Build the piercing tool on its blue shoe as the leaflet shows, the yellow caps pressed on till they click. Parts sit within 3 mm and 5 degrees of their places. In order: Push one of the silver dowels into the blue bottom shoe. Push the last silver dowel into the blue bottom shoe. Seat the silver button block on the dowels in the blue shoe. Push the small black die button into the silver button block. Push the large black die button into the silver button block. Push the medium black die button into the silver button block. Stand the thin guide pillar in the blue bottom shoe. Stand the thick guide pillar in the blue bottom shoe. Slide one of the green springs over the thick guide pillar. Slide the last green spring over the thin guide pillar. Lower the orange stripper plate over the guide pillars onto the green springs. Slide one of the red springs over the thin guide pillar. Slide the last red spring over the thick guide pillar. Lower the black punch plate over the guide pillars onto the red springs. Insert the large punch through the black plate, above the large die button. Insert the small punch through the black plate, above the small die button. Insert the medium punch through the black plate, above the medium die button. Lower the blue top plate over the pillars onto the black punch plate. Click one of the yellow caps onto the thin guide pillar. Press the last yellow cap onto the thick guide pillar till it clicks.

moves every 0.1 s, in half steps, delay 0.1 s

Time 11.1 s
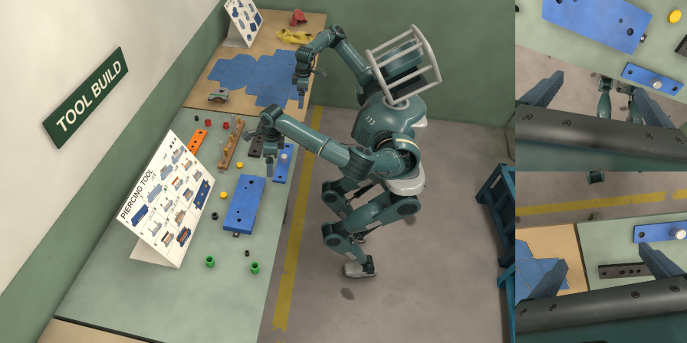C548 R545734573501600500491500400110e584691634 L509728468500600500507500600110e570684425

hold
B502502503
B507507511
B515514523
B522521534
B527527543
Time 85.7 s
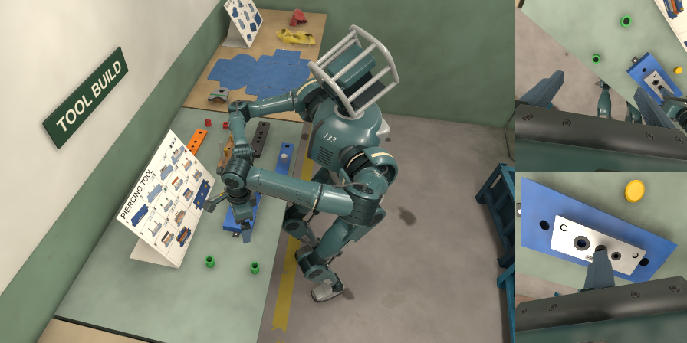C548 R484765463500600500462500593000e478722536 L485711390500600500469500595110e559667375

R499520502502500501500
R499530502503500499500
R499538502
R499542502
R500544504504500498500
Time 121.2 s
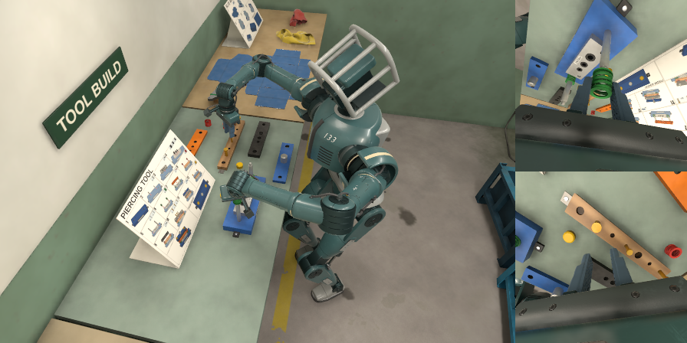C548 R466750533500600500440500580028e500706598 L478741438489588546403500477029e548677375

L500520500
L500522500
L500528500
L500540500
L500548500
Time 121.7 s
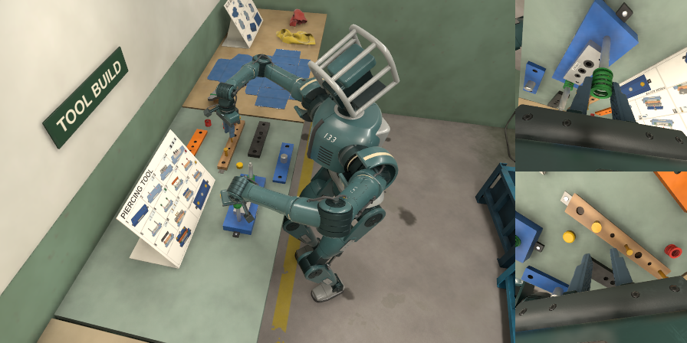C548 R466750533500600500440500580028e500706598 L478748438489588546403500477029e546680374

L502552501
L502552501e486518503
L500552500e485518505
L500550500e486520503
L500542500
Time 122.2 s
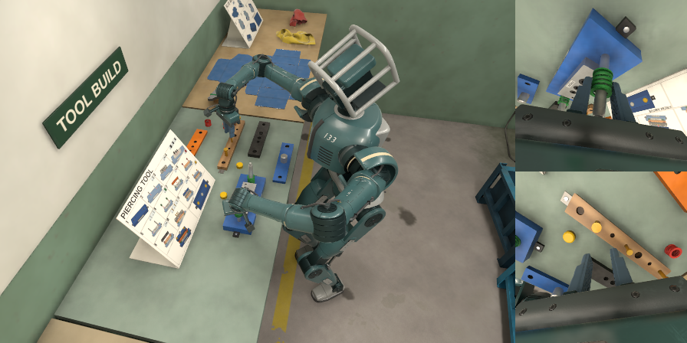C548 R466750533500600500440500580028e500706598 L478762439489588546403500477029e543686374

L500532500
L498522499501500498500
L501516498
hold
hold
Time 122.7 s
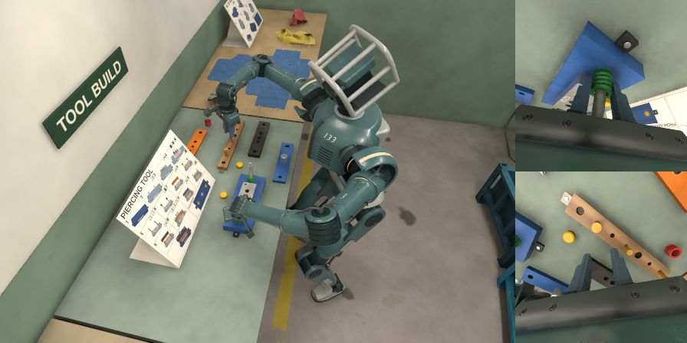C548 R466750533500600500440500580028e500706598 L478770439490588547403501477029e541690375

R494502501500508500540 L500502500500500500513
R486504503500520500540 L500498500
R474508507500538500540 L502488501
R465512511500554500534 L504476498
R459514512500564500500 L506462475496500500500
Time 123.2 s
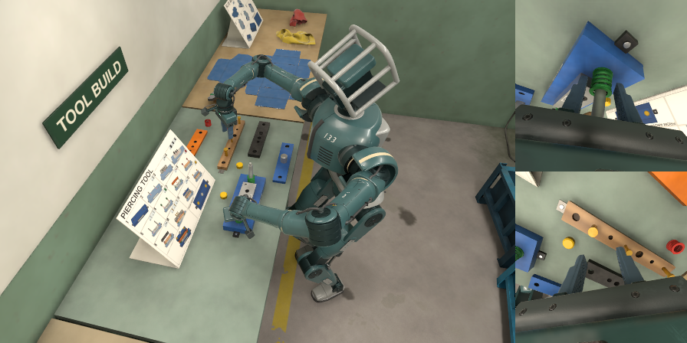C548 R463750534500600500453500588051e500706598 L479769439490588547403501477042e541690374

R454514513500570500500 L514458448494500498500
R454514513500572500500 L523464422492500497500
R451516514500572500500 L527468406488500497500
R452516512500572500500 L528472400486500496500
R454516513500572500500 L528472400488500497500
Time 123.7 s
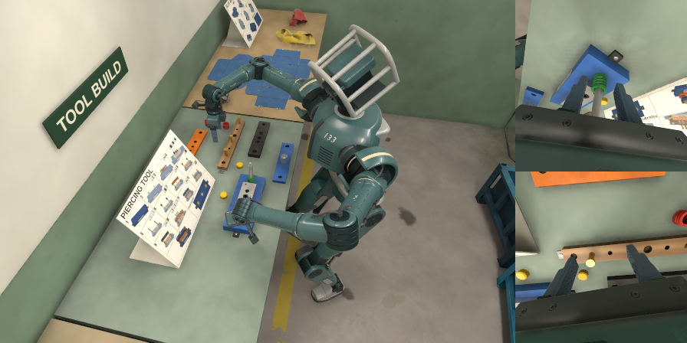C548 R451755538500600500517500599076e497708595 L483759422491591540403500477042e552685368

R453516515500572500500 L529472398488500497500
R452514512499572502500e486498484 L530472401486500496500e551516476
R451514514499574502500e486496484 L527474406488500497500e544520478
R452514512500572500500 L522478417489500498500
R454518513500572500500 L516484441491500499500
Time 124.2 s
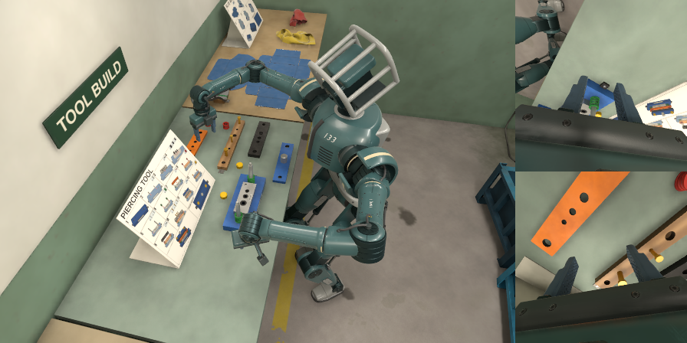C548 R438759542500600499576500565076e493708591 L491752395493595530403500477042e567688361

R454518513500572500500 L511490464494500498500
R453516515500572500500 L505496484
R454516513500572500500 L500500496
R458526511500566500500
R463534510500554500500 L500500500
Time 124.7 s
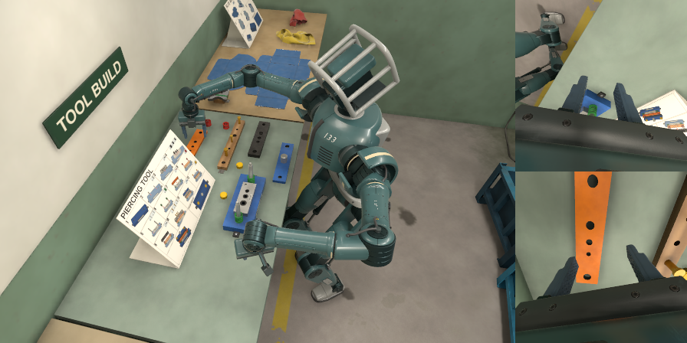C548 R425763546500600499600500501076e488710584 L493749386494597525403500477042e571688360

R477534507500532500500
R493530503501512503500
R500518500
R500506500500500500500
hold
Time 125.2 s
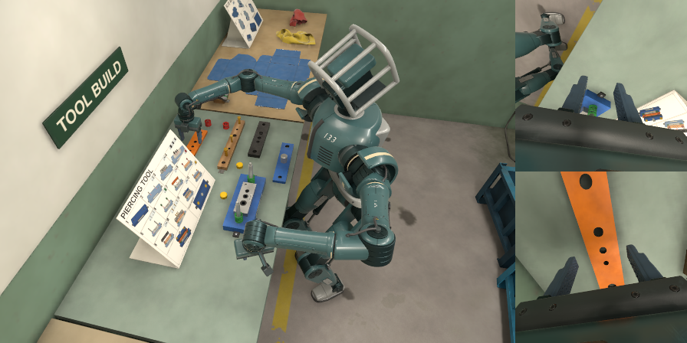C548 R420771547499600500597500474076e486713580 L493749386494597525403500477042e571688360

hold
R502506501
R503514499
R503526499
R502534497503500499500
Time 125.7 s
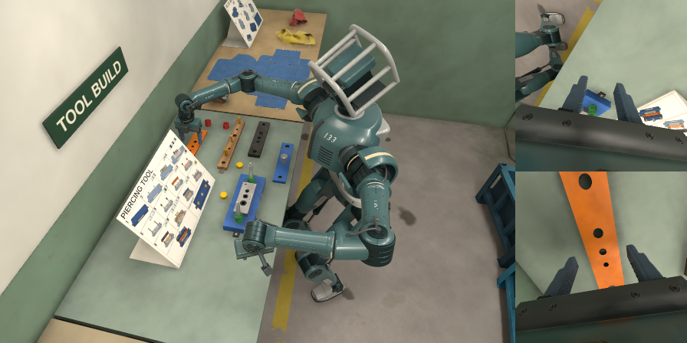C548 R420773547500600500597500475076e486714580 L493749386494597525403500477042e571688360

R501534498
R500526500500500500500
R500516500
R502510501
hold
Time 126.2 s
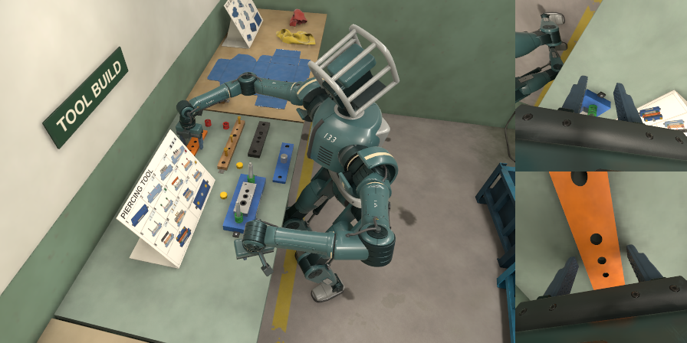C548 R420780547500600500597500475076e486717579 L493749386494597525403500477042e571688360

hold
R500500500500500500460
R498500499500500500460
R498500499500500500460
R500498500500500500460
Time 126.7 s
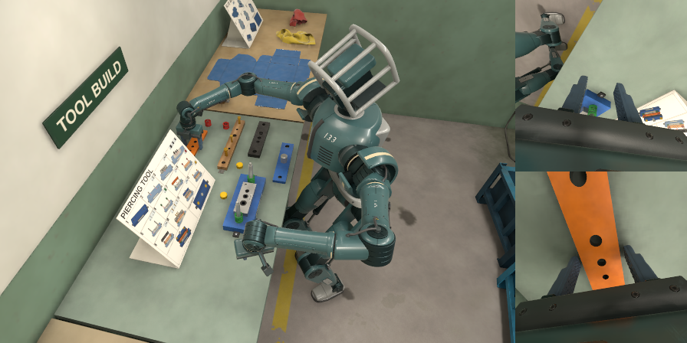C548 R420781547500600500597500474063e486717579 L493749386494597525403500477042e571688360

R500498500500500500460
R500498500500500500490
R500498500500500500490
R500498500500500500490
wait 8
R502488501
R502476501
R500450500
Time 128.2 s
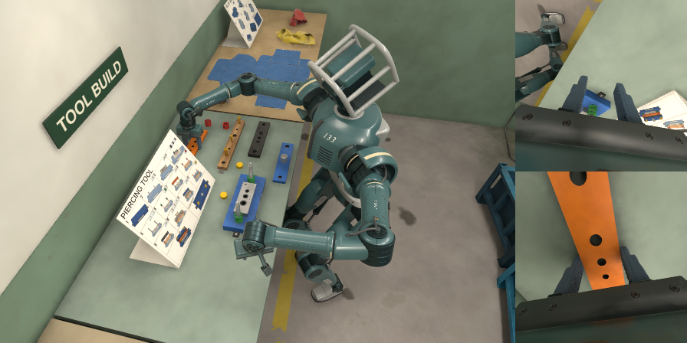C548 R420781547501600501597499474056e486717579 L493749386494597525403500477042e571688360

R499426497
R499398497
R502388497500496500500
R510386488499486502500e501454503 Le500502500
R524398477499474502500e502458504
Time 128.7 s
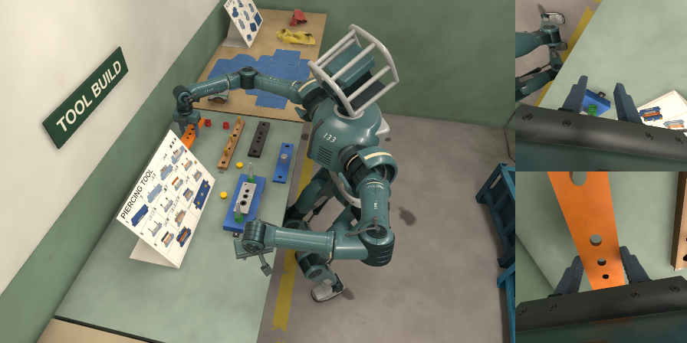C548 R420759547501600501597499477056e486710580 L493749386494597525403500477042e571688360

R538426467500460500500e508472510
R547458459500450500500e509486513
R551480457500446500500e509498513
R551486457500446500500e506500509
R550486456500446500500e504496505
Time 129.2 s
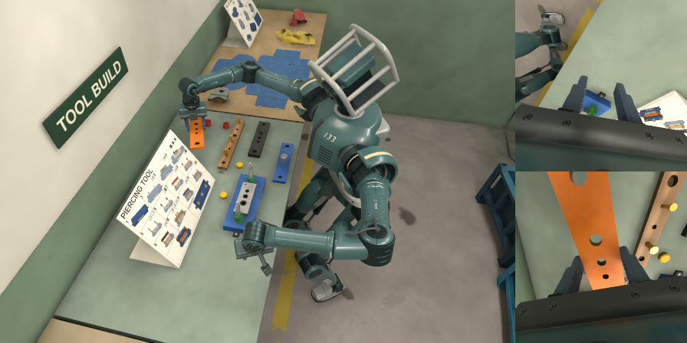C548 R432747537500600500598500520056e488704583 L493749386494597525403500477042e571688360

R550486456500446500500e504496505
R551486457500446500500e500498500
R551486457500446500500e498498496
R550486456500446500500e499492497
R551486454500446500500
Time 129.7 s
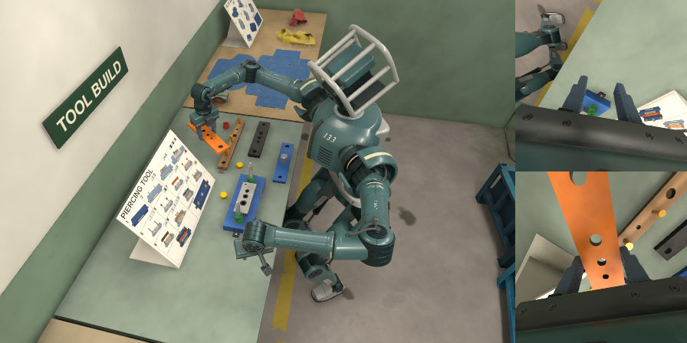C548 R445745525500600501574500567056e488704583 L493749386494597525403500477042e571688360

R551486457500446500500
R551486457500446500500
R550486456500446500500
R547486452500446500500
R546486451500446500500
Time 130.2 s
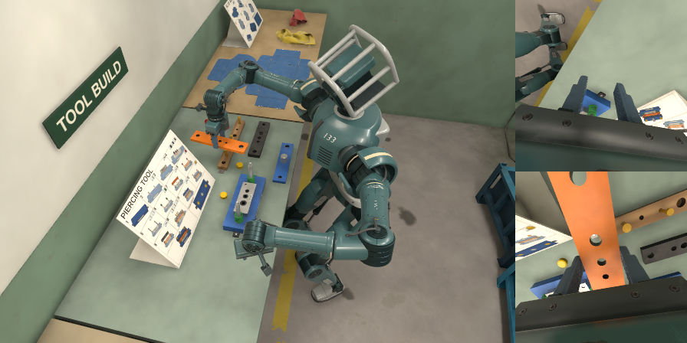C548 R458743512500600500530500595056e486703580 L493749386494597525403500477042e571688360

R543486451500446500500
R539486449500446500500
R538486448500446500500
R537486445500446500500
R534484443500448500500
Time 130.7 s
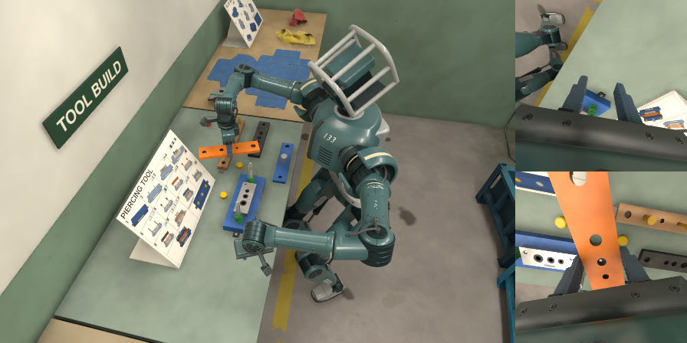C548 R469741498500600501478499597056e482702571 L493749386494597525403500477042e571688360

R529484443500448500500
R528484442500446500500e488488452
R528484442499446502500e489490446
R526484441499448502500e492490442
R524484440500448500500e494486442
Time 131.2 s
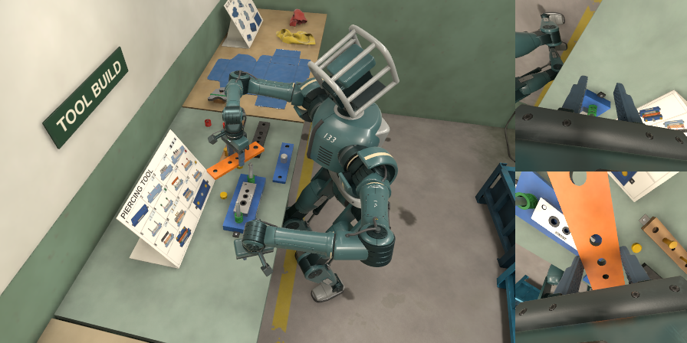C548 R477739482499600500432499573056e478700556 L493749386494597525403500477042e571688360

R524484437500446500500e499472442
R524484440500446500500e502470444
R524486444500450500500e503482447
R519500455500462500500e502498456
R511514467497472501500e500510474
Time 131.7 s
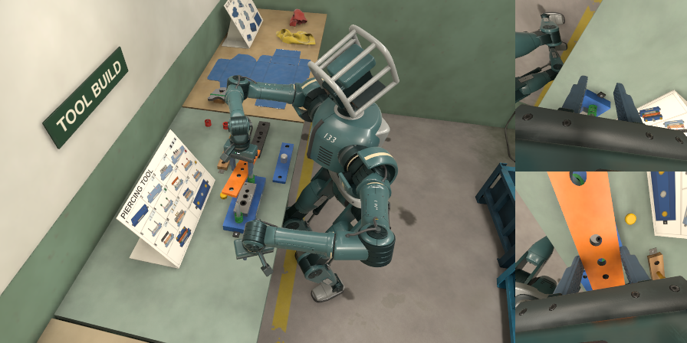C548 R483737466500600500405500531056e478695540 L493749386494597525403500477042e571688360

R506520483497484501500e500510486
R502514497500496500500
R502504501
hold
hold
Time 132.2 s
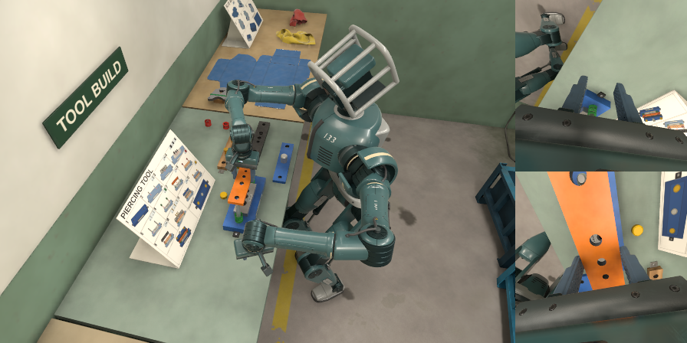C548 R484742462500600500402500522056e477698536 L493749386494597525403500477042e571688360

R501498498
R501504498
R503508499
R502510501503500499500
R502510501
R501510498
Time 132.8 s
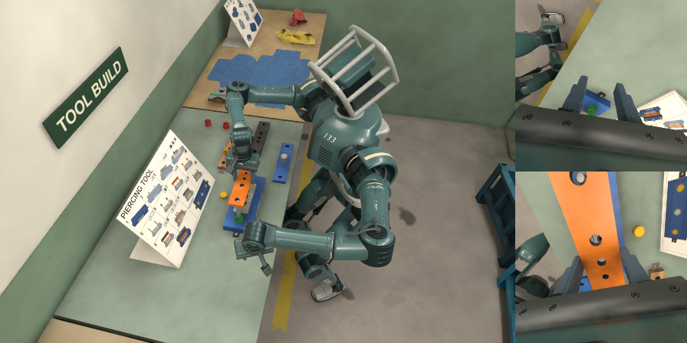C548 R484745462500600500403500522056e477699535 L493749386494597525403500477042e571688360

R501508498
R502506501
hold
hold
hold
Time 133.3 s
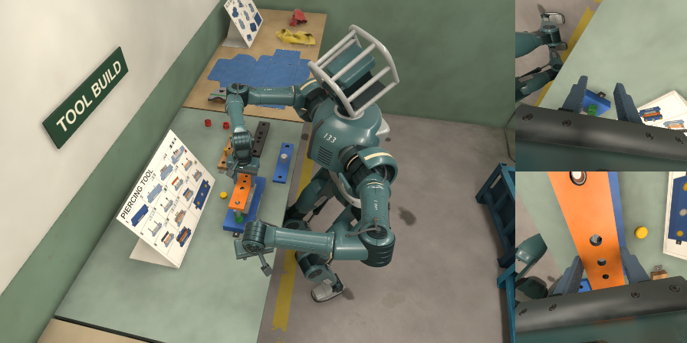C548 R484749462500600501403500522056e477701535 L493749386494597525403500477042e571688360

R500500500
R500512500
R502528501
R502536501
R500540500497500501500
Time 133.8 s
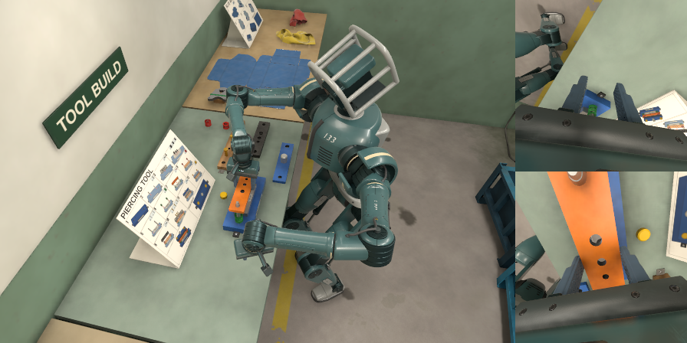C548 R484755462500600501402500522056e477703535 L493749386494597525403500477042e571688360

R500538500
R502530501500500500500
R502520501
R502514501
R502510501
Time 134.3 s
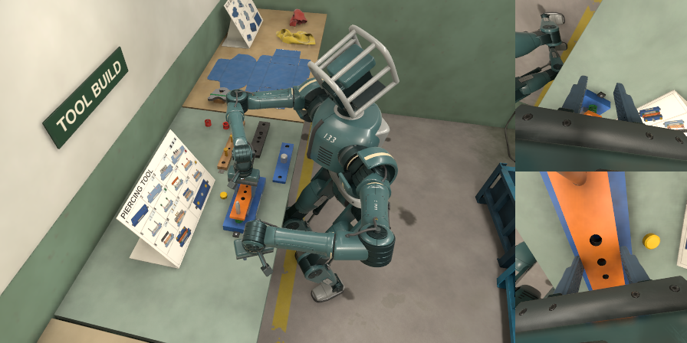C548 R484765462500600500402500522056e477709536 L493749386494597525403500477042e571688360

hold
hold
R500506500500500500510
R500498500
R502484501
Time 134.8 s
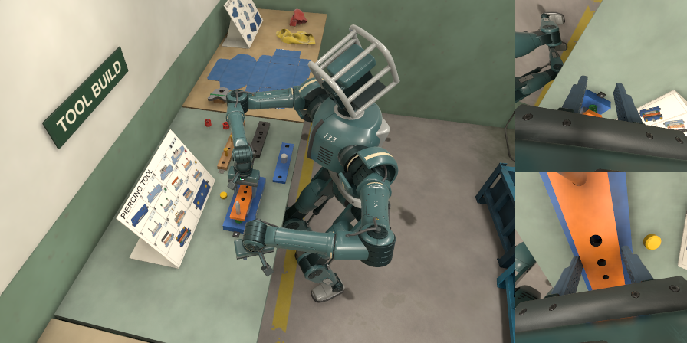C548 R484765462500600500402500522065e477710536 L493749386494597525403500477042e571688360

R498472506500500500481
R485468524498502499500
R470470547497504501500
R453484570496506502500
R444498585494506501500
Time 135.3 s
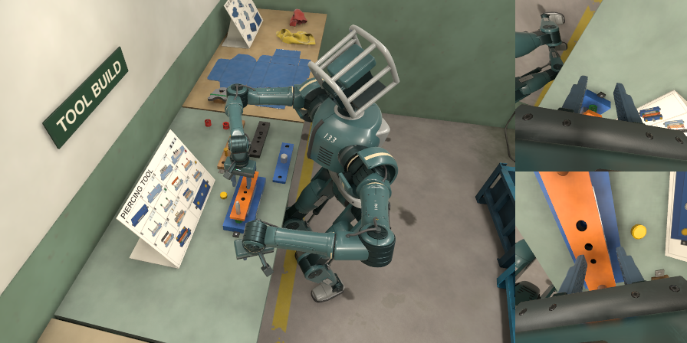C548 R479758469500600499403500524047e476707542 L493749386494597525403500477042e571688360

R439504592494506501500
R439504592494506501500
R442504591494506501500
R440504595494508501500
R439504592496508502500e532500577
